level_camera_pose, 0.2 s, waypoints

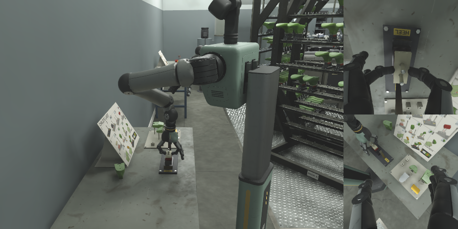R 48 442 1779, -44 78 -44, -71 -1 70, 126, tips 0 -75 145, 23 74 147, 0 74 147, -23 74 147. L -25 706 1400, -6 100 0, -100 -6 5, 26, tips 0 24 129, 23 -77 145, 0 -20 130, -23 -78 145. Base. Camera 773, 0 32 95, 100 1 0
R512610695456578456429499570126t500500500i500500500m500500500r500500500 L494677600494600500400494505026t500500500i500500500m500500500r500500500 B500500500

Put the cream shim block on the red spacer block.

L494677600494600500400494505067t500531517i500485492m500471517r500484491
